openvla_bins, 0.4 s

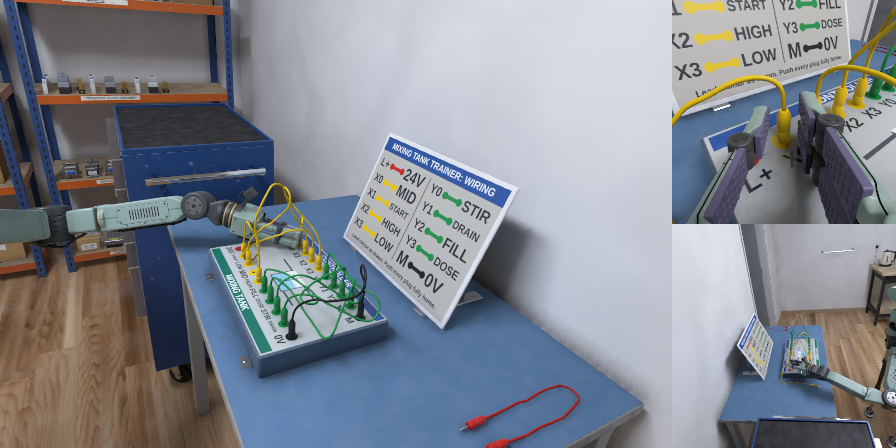R -103 26 1048, 96 30 -1, -14 41 -90, 25. Base. Camera 560, 6 -90 -43

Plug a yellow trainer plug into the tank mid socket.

103 114 127 125 123 138 53 128 128 128
